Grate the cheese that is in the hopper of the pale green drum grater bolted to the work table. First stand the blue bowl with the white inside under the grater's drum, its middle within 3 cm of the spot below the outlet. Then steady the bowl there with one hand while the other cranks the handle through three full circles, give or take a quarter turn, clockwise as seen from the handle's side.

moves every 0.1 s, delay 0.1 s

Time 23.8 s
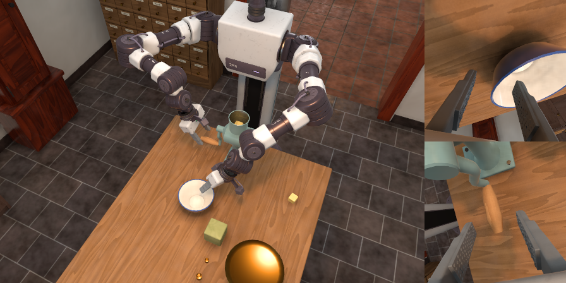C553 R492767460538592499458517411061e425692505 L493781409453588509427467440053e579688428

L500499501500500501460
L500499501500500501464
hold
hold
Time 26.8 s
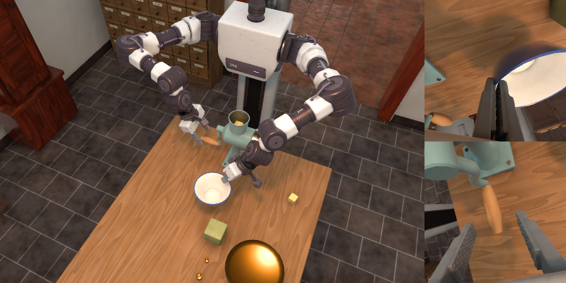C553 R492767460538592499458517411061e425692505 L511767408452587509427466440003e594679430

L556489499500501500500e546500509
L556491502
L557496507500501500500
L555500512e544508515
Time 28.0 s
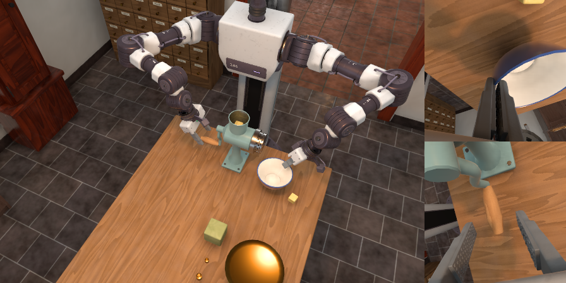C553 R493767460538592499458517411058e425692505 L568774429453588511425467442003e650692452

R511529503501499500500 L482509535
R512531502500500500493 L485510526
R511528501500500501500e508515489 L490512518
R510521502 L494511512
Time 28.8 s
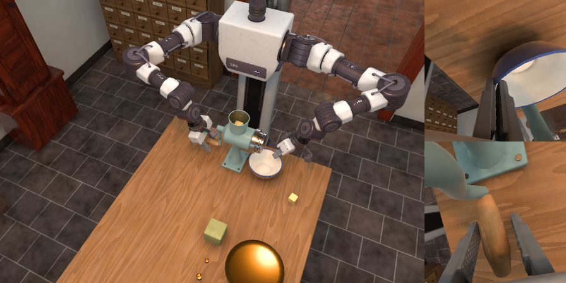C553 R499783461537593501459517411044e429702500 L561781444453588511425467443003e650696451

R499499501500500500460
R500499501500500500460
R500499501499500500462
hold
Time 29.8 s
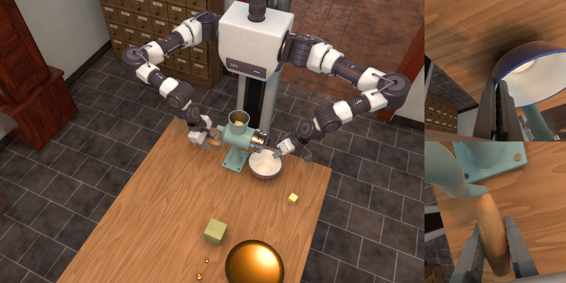C553 R499783461538593500458517411027e428702500 L561781444453588511425467443003e650696451

R518488540
R521477546
R520463544
R516454535e501466503
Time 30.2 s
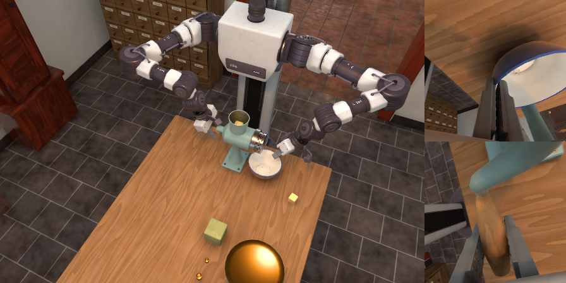C553 R506778475538593501458518411028e427701502 L560781444453588511425467443003e650696451

R510446523e500458506
R505442511e501455509 L500499502500501500500
R500439500
R496438491
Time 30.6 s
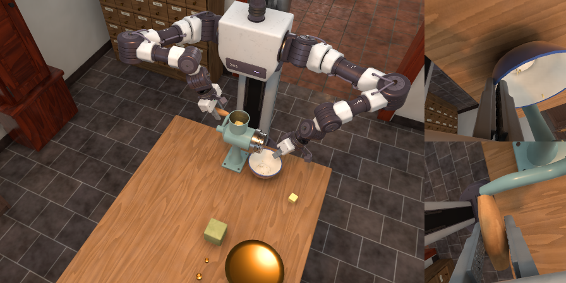C553 R509759483537593501459518411028e427687504 L561781444453588512424467443003e650696451

R491439482
R488443474
R484451465
R481460459e513469504
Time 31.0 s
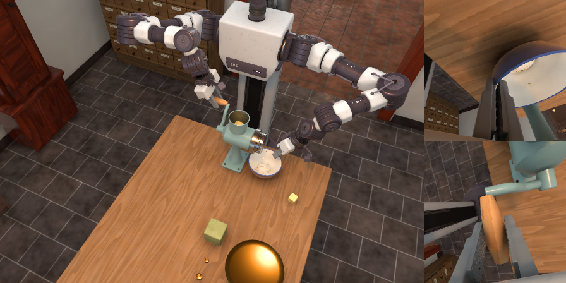C553 R506737477538593502459519411028e428673509 L561781444453588512424467444003e649696451

R477473452e516471500
R475486447e518480493
R473503444e519494483
R473518444
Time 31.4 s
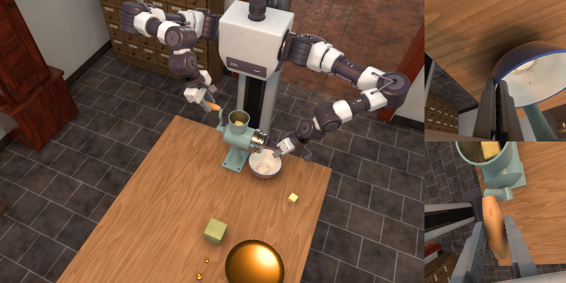C553 R498727460538592503459520411027e434662509 L561781445453588512424467444003e649695451

R476533451
R480544460
R486553473
R492559485
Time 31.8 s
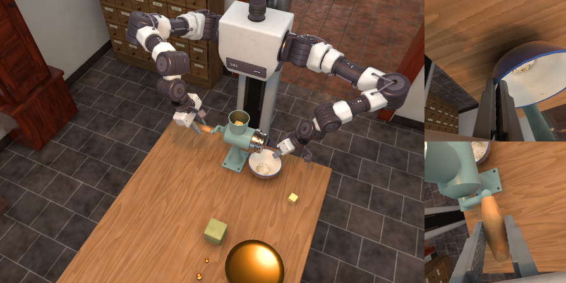C553 R490738442539592503459520411027e440666500 L561781444453588512424467444003e649696451

R497562498
R503562509e490537494
R508560520 L500499501
R512556528
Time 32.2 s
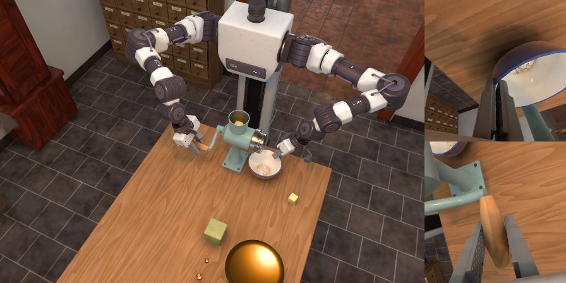C553 R489761438538593500459517411028e438679495 L560781444453588512424467443003e650696451

R516550536
R519541543
R522529550
R524518553e489514510
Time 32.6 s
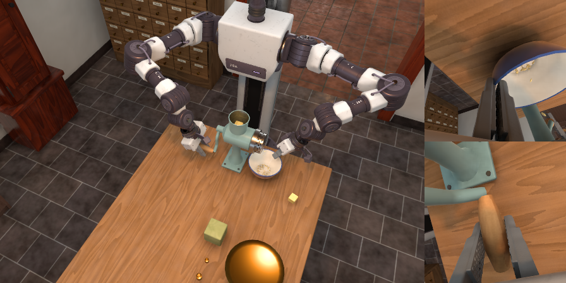C553 R495780451538592501459518411028e432692497 L561781444453588512424467444003e650696451

R525504556 L500499502
R525491556
R523475551
R520463544
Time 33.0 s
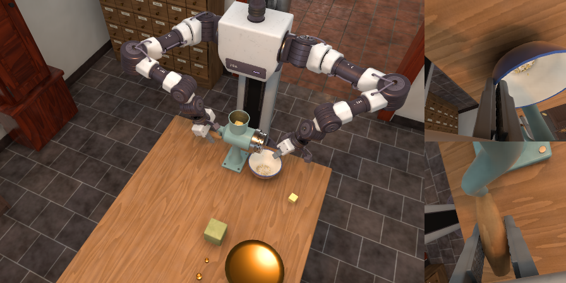C553 R504781471538593501458518411028e428696501 L561781444453588512424467444003e650696452

R515453532e500464507
R510446521
R504441510
R500438500
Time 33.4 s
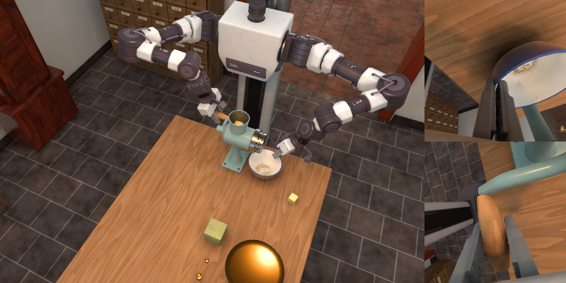C553 R509763483538593501459518411028e427684504 L561781444453588512424467444003e650696451

R495439489
R491441481
R487445472e507467514
R483452465e510472509
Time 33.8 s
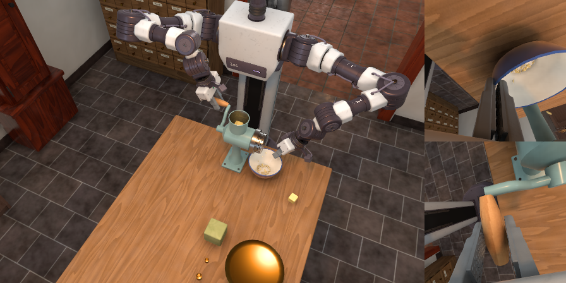C553 R507741479537593502459518411028e428669511 L561781444453588512424467444003e650696451

R480462457e513478501
R477474451e515485493
R474489445
R473504444
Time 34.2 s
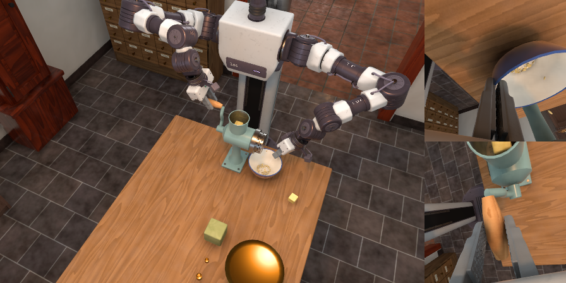C553 R500727464538592503459520411027e433660511 L561781444453588512424467444003e649696451

R473520445
R476533451
R482538464
R489534478
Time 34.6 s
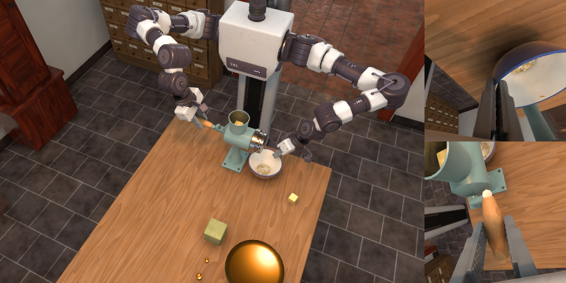C553 R491734445539592503459520411027e440662502 L561781444453588512424467444003e649696451

R494522490
hold
hold
hold
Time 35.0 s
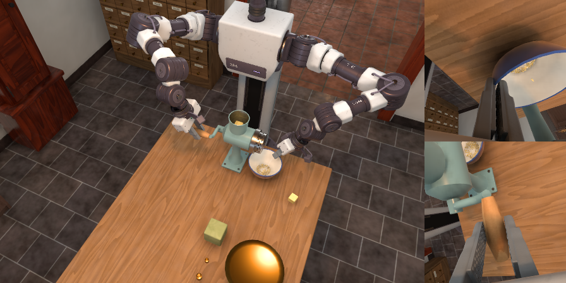C553 R489740440538593501459518411027e441667499 L561781444453588512424467444003e650696451

hold
hold
hold
R498515498
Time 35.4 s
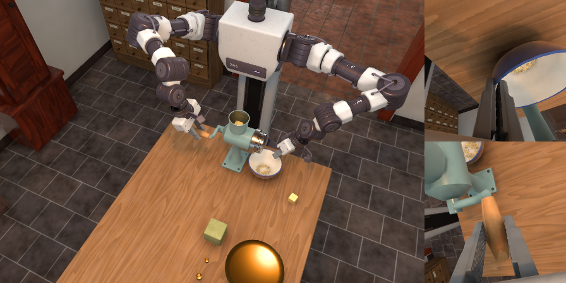C553 R489740440538593501459518411027e441667499 L561781444453588512424467444003e650696451

R497529497e498515493
R498547499e495526491
R501557505e492534491
R505563514e489540493
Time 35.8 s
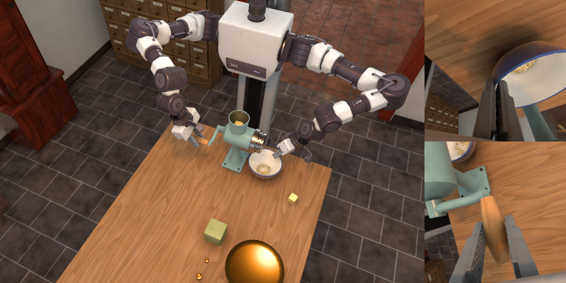C553 R488751438537593500458516411028e440671497 L561781444453588512424467443003e650695451

R510560523e488538497
R514554532
R517548539
R520536545
